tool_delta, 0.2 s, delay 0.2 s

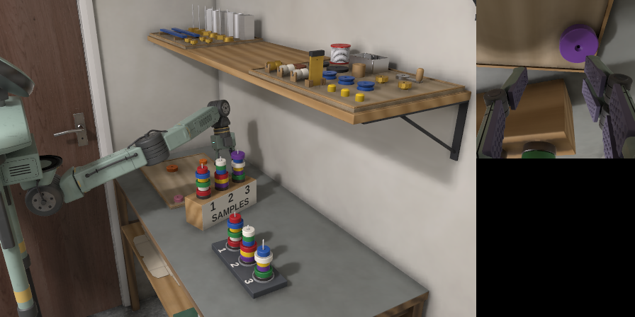R -55 738 1611, 12 96 -25, 87 2 50, 60. Base. Camera 822, -1 39 92, 100 2 0

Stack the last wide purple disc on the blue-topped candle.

R508530506498500502500 B500500500
